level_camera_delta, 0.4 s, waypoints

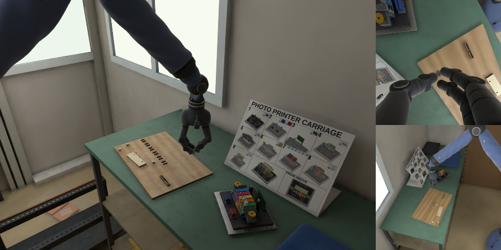R 21 604 945, -4 100 1, -100 -4 3, 1, tips 0 -13 176, 15 13 179, -15 8 176. Base. Camera 736, 0 47 88, 100 1 0

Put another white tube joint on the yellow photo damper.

R600489367499498499499t500503499i500495498m500500500 B500500500
